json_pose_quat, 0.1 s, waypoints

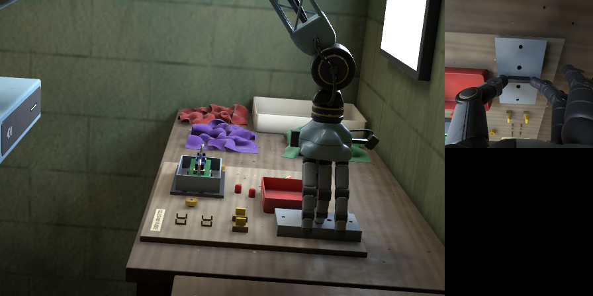R 733 89 859, 1 0 -100, -6 -100 0, 42, tips 0 -34 175, 30 94 176, 0 32 178, -30 95 176. Camera 444 -1261 1326, 7 96 -26, 100 -5 7
{"arm": {"position": [0.733, 0.089, 0.859], "rotation": [0.001, -1.000, 0.030, -0.006], "gripper": 0.042, "thumb": [0.000, -0.034, 0.175], "index": [0.030, 0.094, 0.176], "middle": [0.000, 0.032, 0.178], "ring": [-0.030, 0.095, 0.176]}}

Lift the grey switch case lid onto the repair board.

{"arm": {"position": [0.733, 0.089, 0.858], "rotation": [0.001, -1.000, 0.025, -0.006], "gripper": 0.051, "thumb": [0.000, -0.039, 0.176], "middle": [0.000, 0.037, 0.178]}}
